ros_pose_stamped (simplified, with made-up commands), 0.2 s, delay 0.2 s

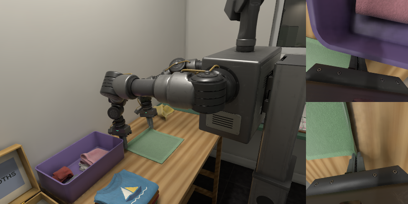R 595 -92 29, -19 -1 -98, 98 9 -19, 3. L 573 164 29, -18 -2 -98, 98 9 -18, 3. Base. Camera -161 784 662, 59 -71 -37, -78 -63 -4
right_pose: {position: {x: 0.5953, y: -0.0921, z: 0.0291}, orientation: {x: -0.672, y: -0.734, z: 0.068, w: 0.066}}
right_gripper: {position: 0.0030}
left_pose: {position: {x: 0.5729, y: 0.1640, z: 0.0286}, orientation: {x: -0.672, y: -0.735, z: 0.067, w: 0.060}}
left_gripper: {position: 0.0026}
base: {forward: 0.0000, left: 0.0000, turn_left: 0.000}

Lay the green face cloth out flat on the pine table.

right_pose: {position: {x: 0.5974, y: -0.0927, z: 0.0279}, orientation: {x: -0.672, y: -0.734, z: 0.066, w: 0.064}}
right_gripper: {position: 0.0130}
left_pose: {position: {x: 0.5748, y: 0.1639, z: 0.0277}, orientation: {x: -0.672, y: -0.735, z: 0.067, w: 0.059}}
left_gripper: {position: 0.0126}
